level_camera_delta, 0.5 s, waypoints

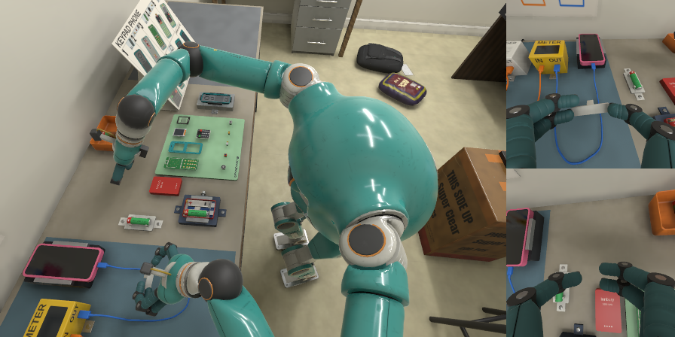R -342 607 377, -46 88 -10, 2 12 99, 21, tips 0 -20 130, 12 19 131, -12 19 131. L -214 611 114, -74 65 16, 21 -1 98, 39, tips 0 31 131, 12 -22 130, -12 -29 131. Base. Camera 725, 2 84 55, 100 -3 0

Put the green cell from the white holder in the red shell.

R557553398511504472501t500500500i500499500m500499500 L500500500500500500485t500496499i500500500m500507498 B500500500
